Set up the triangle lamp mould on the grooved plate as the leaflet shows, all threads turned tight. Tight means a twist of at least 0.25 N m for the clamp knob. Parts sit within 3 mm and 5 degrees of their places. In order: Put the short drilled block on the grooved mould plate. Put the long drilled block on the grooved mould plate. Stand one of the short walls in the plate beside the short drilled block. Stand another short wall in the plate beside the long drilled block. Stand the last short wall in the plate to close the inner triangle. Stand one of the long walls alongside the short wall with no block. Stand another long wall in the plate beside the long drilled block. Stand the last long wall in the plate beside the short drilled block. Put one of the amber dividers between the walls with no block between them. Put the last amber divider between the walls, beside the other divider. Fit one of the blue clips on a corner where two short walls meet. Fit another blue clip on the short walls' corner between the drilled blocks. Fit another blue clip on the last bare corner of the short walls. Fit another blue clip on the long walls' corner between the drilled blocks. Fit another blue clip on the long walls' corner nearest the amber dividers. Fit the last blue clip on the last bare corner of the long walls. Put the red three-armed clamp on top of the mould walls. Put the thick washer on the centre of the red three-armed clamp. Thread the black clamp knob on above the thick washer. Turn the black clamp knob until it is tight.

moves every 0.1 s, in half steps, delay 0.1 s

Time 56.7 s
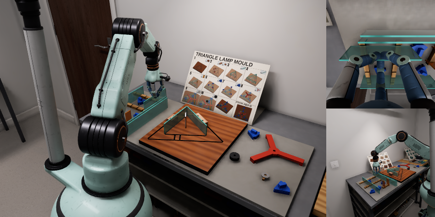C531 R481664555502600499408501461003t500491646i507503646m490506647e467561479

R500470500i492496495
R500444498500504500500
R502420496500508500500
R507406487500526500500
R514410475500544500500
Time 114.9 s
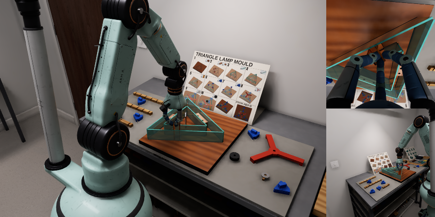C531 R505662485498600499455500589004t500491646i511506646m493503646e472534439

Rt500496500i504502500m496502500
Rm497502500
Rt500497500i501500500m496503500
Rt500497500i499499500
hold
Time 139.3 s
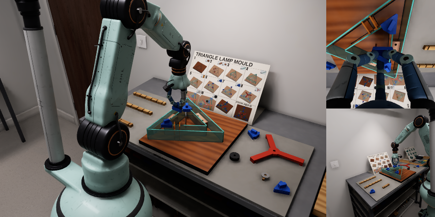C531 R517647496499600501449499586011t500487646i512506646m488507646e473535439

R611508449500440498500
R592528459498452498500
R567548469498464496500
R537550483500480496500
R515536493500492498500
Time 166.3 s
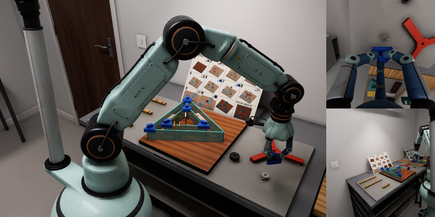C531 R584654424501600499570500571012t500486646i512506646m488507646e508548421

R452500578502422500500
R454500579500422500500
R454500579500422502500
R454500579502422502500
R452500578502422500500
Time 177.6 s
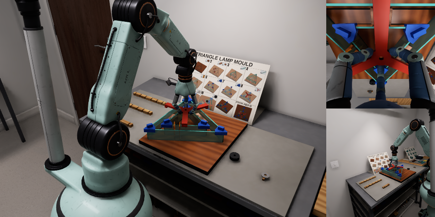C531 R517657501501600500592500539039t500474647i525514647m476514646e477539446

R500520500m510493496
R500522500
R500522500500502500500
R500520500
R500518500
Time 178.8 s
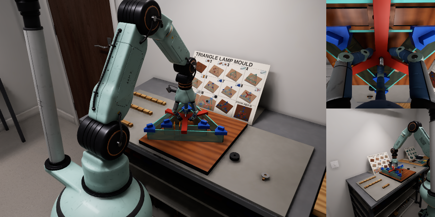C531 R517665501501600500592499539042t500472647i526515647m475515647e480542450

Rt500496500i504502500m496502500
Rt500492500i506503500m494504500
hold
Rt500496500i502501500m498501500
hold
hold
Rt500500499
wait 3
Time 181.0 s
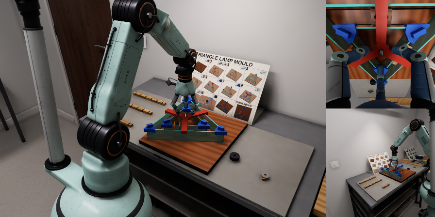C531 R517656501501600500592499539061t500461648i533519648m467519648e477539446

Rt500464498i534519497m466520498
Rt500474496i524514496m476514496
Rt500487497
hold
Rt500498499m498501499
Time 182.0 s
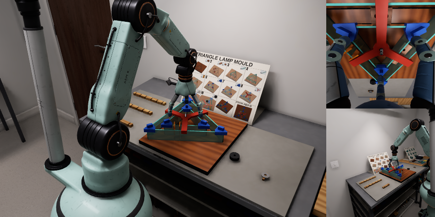C531 R518654500501600500592499539128t500429647i562536647m438536647e477538444

R557496434t500506500i491495500m509495500
R573498420t500505500i491495500m509494500
R580500410t500505500i490495500m510494500
R580502408t500507500i491495500m510494500
R582500406t500507500i491495500m510494500
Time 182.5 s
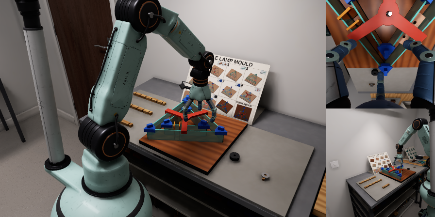C531 R536654480500600500592500539102t500438647i550529647m451528647e483537437

R584500406t500508500i490494500m510494499
R584500406t500508500i490494497m510494494
R584500406t500508500i490494493m511494490
R584500406t500508500i490494489m511494488
R584502406t500511495i490494488m510494491
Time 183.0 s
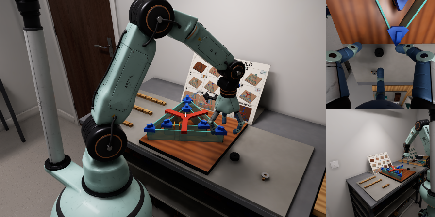C531 R558653455500600500592500539069t500450647i535520643m468518640e493540430

R584504406t500512492i490494492m503498495
R582510408t500512489i497498496m503499498
R575526414t500513490i497499499m503499499
R566552425i498499500
R553574442t500503502i496498499m503498499
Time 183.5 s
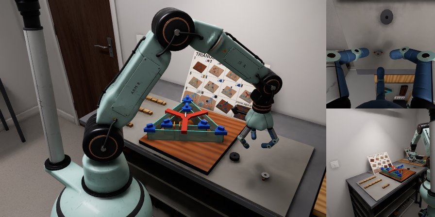C531 R580657431500600500592500539043t500469634i525515633m475515633e509549422

R535586465t500493505i499499500m501499500
R517580483t500498500
R504558494t500502495
R500534500t500505495
Rt500504498
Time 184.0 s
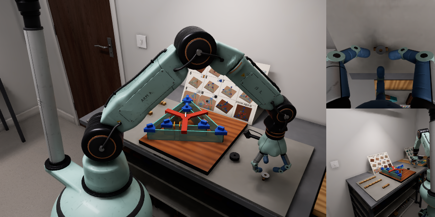C531 R586676424500600500592500539040t500470633i523513633m477513632e519559421

R500504500t500503500
hold
hold
R498514500
R498528502
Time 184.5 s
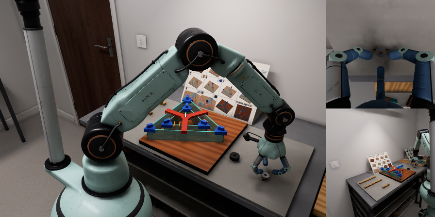C531 R586678424501600499592500539038t500473633i523513633m477513632e519559421

R500534502
R500530500502498500500
R500518500
R500506500500500500500
R500500500
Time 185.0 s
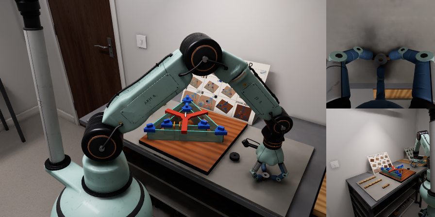C531 R586684424500600500592500539038t500473633i523513633m477513632e522563421

Rt500505500i496498500m504498500
hold
Ri496497500m504497500
Rt500503500i496497500m504497500
Rt500503500i496497500m504497500
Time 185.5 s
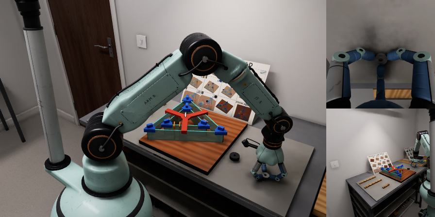C531 R586684424500600500592500539027t500479633i519510633m482510633e522563421

Rt500503500i495498500m504498500
Rt500503500i495498500m504498500
Rt500504500i500501500m500501500
Rt500501499i497499498m503499498
Rt500502497i495497496m505497496
hold
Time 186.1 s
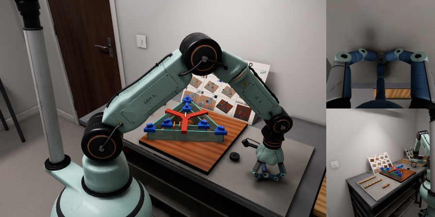C531 R586684424500600500592500539022t500482633i516510633m484510632e522562421

hold
Rm504498498
hold
hold
R500488500
R500470500
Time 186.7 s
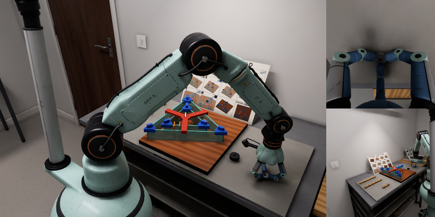C531 R586683424500600500592500539022t500481632i516509632m484509632e522562421

R498440502
R493416507
R480400522
R462398543
R443422566
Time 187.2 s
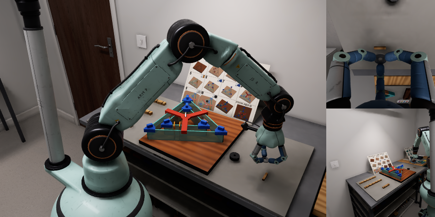C531 R582661429501600500592499539022t500481632i516509632m484509632e509550422

R427452584
R418478594
R416494598
R414500597
R414502597
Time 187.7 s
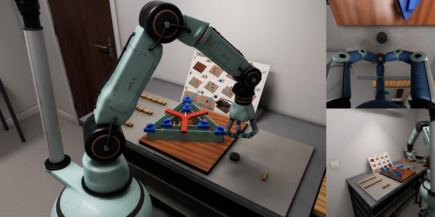C531 R560655453501600500592499539022t500481632i516509632m484509632e493540430

R416502598
R414500599
R414500597
R416502598
R416502598
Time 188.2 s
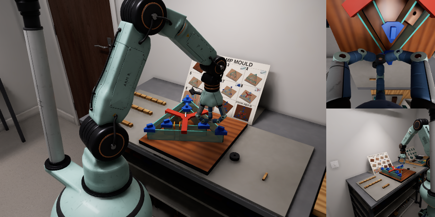C531 R537655479501600499592499539022t500481632i516509632m484509632e483538438

R416500596
R423500588
R436504575
R458512549
R480518524
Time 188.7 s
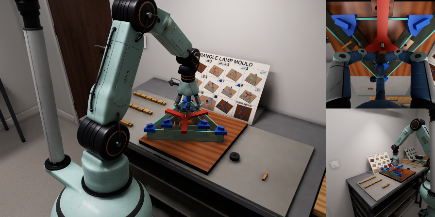C531 R519656500501600500592499539022t500480632i516509632m484509632e477539445

R493514509
hold
hold
hold
R500508500
R500516500500498498500
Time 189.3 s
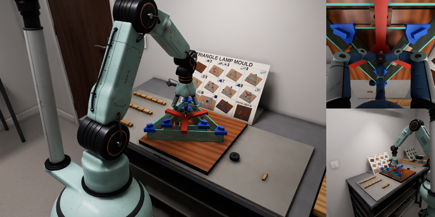C531 R518658501500600500592500539022t500480632i516509632m484509632e478540447

R500522500t500502499i496496497
R500524500
R500528500
R500524500
R500514500
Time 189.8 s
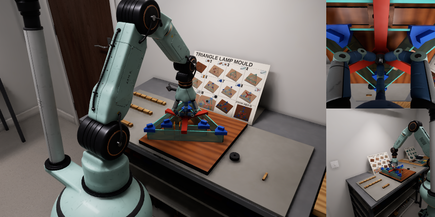C531 R518664501501600500592499540022t500480632i517508632m484509632e480542450

hold
hold
Rt500502499i496498498m503498499
Rt500501500i499499500m501499500
Rt500499500i501501500m499501500
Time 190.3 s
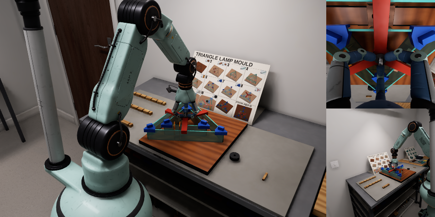C531 R518665501501600500592499540022t500480632i517508632m484509632e480542450

Rt500496500i503502500m497502500
hold
Ri503502500m496502500
Ri502502500
hold
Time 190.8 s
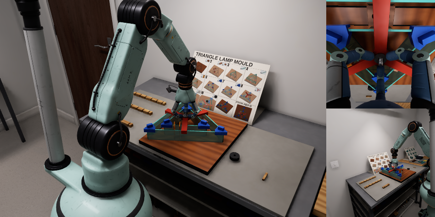C531 R518665501501600500592499540030t500476632i520511632m480511632e480542450

hold
hold
R500484500
R500468500
R500460500
R500462500
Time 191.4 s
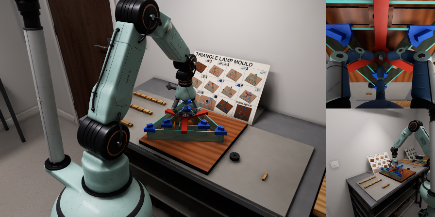C531 R518659501501600500592499540031t500476632i520511632m480511632e478540447

R500476500
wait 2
Rt500500501i500501501m500501501
Rt500494506i506504506m494504506
Rt500479513i521513514m478513514
Rt500457515i536521515m464521515
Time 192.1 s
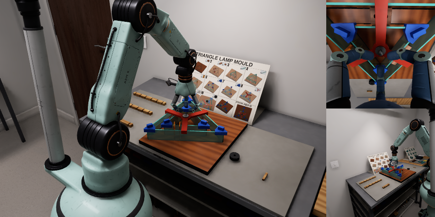C531 R518656501501600500592499540038t500473636i523513636m477514636e477539446

Rt500455509i543524508m457524508
Rt500468502i529517502m471517502
Rt500480497i518510497m482510497
Rt500490498i507504498m493504498
hold
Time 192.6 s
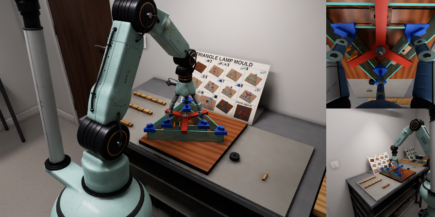C531 R518656501501600500592499540142t500421647i569540647m431540647e477539446

R502498500t500504500i496498500m505497500
R504490496500494500500t500515500i490494500m510494500
R511482487500484500500i490494500m510494500
R529486468500462500500t500510499i491495499m509495499
R546496450498440500500t500505499i491495499m509495499
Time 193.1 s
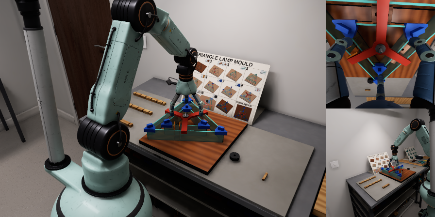C531 R520654499501600500588499548123t500432647i561535647m440535647e477538444

R559500435498422500500t500504500i491495500m510494500
R566500425500412500500t500504500i490494500m511494500
R569500421500406500500t500506500i489494500m511494500
R569500421498406500500t500508500i490494500m510494500
R568500423498406500500t500509500i490494500m510494500
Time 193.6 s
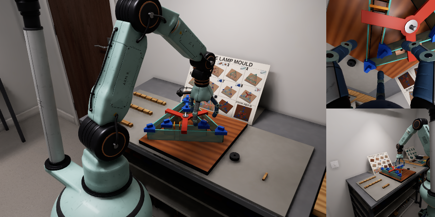C531 R537654480501600501529499596095t500440646i546527647m455526646e483537437

R570500423498406500500t500509500i490494500m510494500
R570502423498406498500t500508500i490494500m510494500
R569508421498406498500t500508500i490494500m510494500
R566528425498410498500t500512500i496498500m504498500
R560554433498418500500t500512500i495498500m504498500
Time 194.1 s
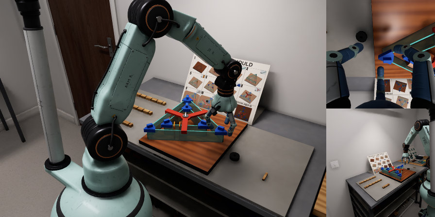C531 R556655459500600501445499584065t500453646i532518647m469518647e493541432

R544576453500440500500t500512500i497498500
R526586472500464498500t500501500i495497499m504497499
R511570487498484498500t500504499i491494498m509495498
R502544496498494498500t500502500i498499500m502499500
R500520500t500507499i495497499m505497499
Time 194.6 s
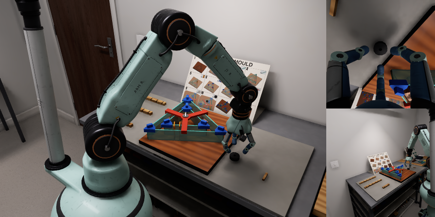C531 R564673450499600500417499556046t500464646i525514646m475514645e505549433

Rt500501500i502501500m498501500
Rt500501501i504502501m496502501
Rt500499501
R500502502i503502501m497502501
R500514502
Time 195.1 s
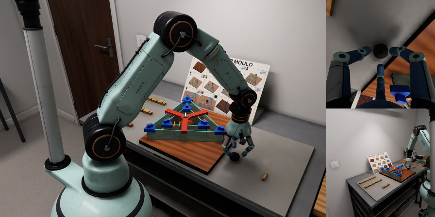C531 R564675450500600500417500556049t500467647i528516647m472516646e506550433

R500526502500502500500
R500532500
R500530500
R498518500
hold
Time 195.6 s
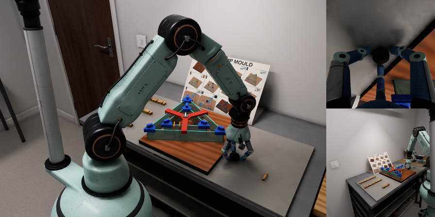C531 R564682450500600500417500556049t500467647i528516647m472516647e509553434

hold
Rt500506500i495498500m504498500
hold
Rt500506500i495497500m504497500
Rt500506500i496497500m504497500
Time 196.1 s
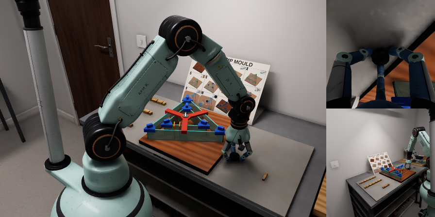C531 R564682450500600500417500556040t500473647i524514647m475514647e509553434

Rt500506500i496497500m504497500
Rt500503500i496497500m502499500
Rt500503499i497498499m503499499
Rt500506497i493496497m507496497
Rt500509496i490494495m511494495
Rt500507497i492495496m508495496
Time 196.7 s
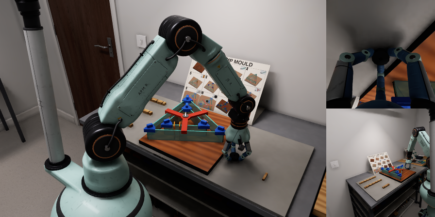C531 R564682450500600500417500556034t500476647i521513647m477513647e509553434

Rm508495497
hold
hold
R500488500
R500472502
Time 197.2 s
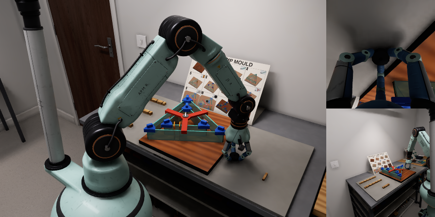C531 R564681450500600500417500556034t500476647i521512646m477513646e509552434

R500444502
R498422504
R487402513500494500500
R474396528500488502500
R452410552500478502500t500508497i491495496m509494496
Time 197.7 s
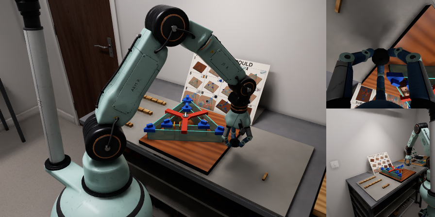C531 R560656455500600500414500551034t500476647i521512646m477513646e496542431

R436436573500470502500t500509497i490494496m510493496
R423466586500464500500i489494495m511493495
R418488592500462500500
R418498592500462502500
R418500592502460502500m511493496
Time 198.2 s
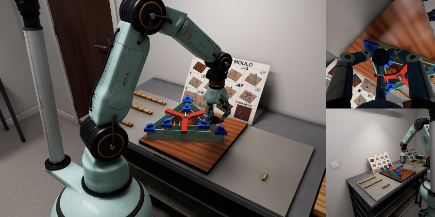C531 R541650476501600500403501523034t500476647i521513646m477513646e482537435

R416502592502460502500
R418502592502462502500
R427502582500466502500
R440504569500470502500
R460512545502480502500
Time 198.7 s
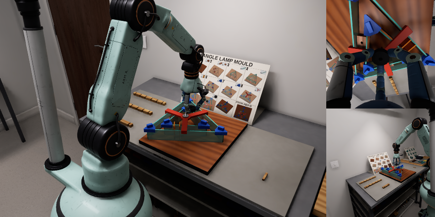C531 R520650498500600499401500490034t500476647i521513646m477513646e476537443

R480518522t500509496i490493496
R494512505502498500500t500508497i492494497m510494496
Rt500507497i494495497m508495497
R500500500
Ri493495497
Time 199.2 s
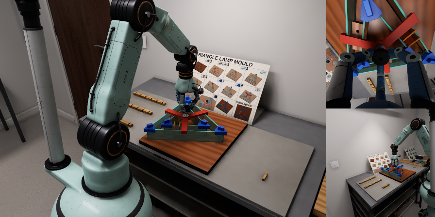C531 R518652501500600500401500486034t500476646i521512646m477513646e476538444

hold
R502506500500498500500
R502512502
R500514502500498500500
R500514500
R500514500
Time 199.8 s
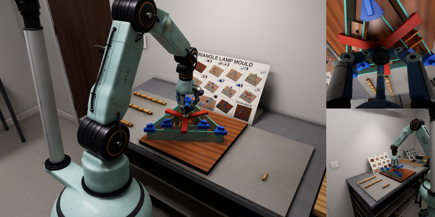C531 R518655501500600500401500484034t500476646i521512646m477513646e477539446

R500514500
R500512500
R500512500
hold
R500502500
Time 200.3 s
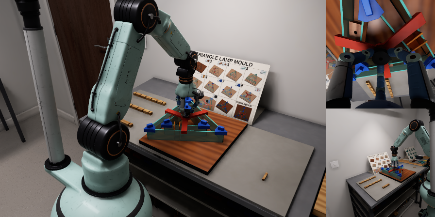C531 R518658501500600500401500484034t500476646i521512646m478513646e478540447

Ri492494497m509494497
Rt500506498i493495497m507495497
R500502500500506500500
R500502500500544500500
R500502500500586500500t500507498i492495497m508494497
R500502500500606500500t500508497i491495496m509493496
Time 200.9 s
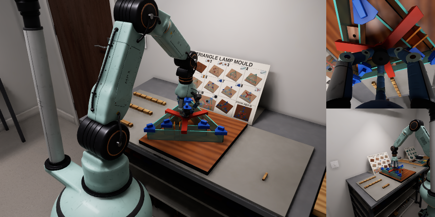C531 R518658501500600501401500516034t500476647i522512646m478513646e478540447

R500502500500610500500t500509497i489494496m510493496
R500502500500610500500m510492496
R500502500500610500500
R500502500500612502500
R500502500500610502500
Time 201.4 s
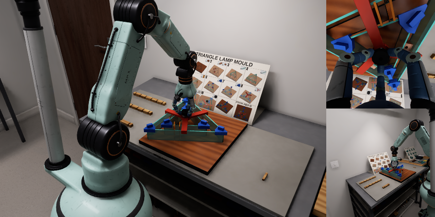C531 R518658501501600500462500592034t500476647i521512646m478513646e478540447

R500502500500610500500
R500502500500610500500
R500502500500610500500
R502502500500610500500
R502502500500610500500
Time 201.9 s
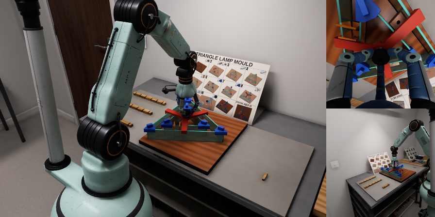C531 R518658501501600500559500581034t500476647i522512646m478513646e478540447

R500502500500610500500
R500502500502610500500
R500502500502610500500
R502502500500610500500
R502502500500610500500i488495495
